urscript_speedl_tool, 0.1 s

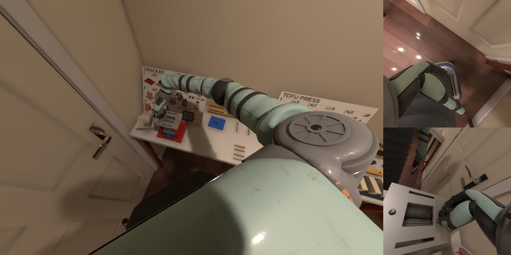R -167 568 441, 1 100 0, -77 1 -63, 18, tips 13 24 104, 18 54 105, 3 55 105. L -260 945 -21, 34 51 79, 25 -86 44, 81, tips 13 10 103, 18 -89 104, 3 -90 105. Base. Head -29 57. Camera 1563, 0 84 54, 100 0 0

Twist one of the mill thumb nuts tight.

speedl(in_tool([0.000, 0.000, 0.000, 0.04, -0.01, 1.93]), a=5) # right
rq_move(246) # right
set_thumb([0.000, 0.000, 0.000]) # right
set_index([-0.001, -0.014, -0.004]) # right
set_middle([0.000, 0.000, 0.000]) # right
speedl(in_tool([0.000, 0.000, 0.000, 0.00, 0.00, 0.00]), a=5) # left
rq_move(0) # left
set_thumb([0.000, 0.000, 0.000]) # left
set_index([0.000, 0.000, 0.000]) # left
set_middle([0.000, 0.000, 0.000]) # left
set_base([0.000, 0.000, 0.00])
set_head([0.00, 0.00])
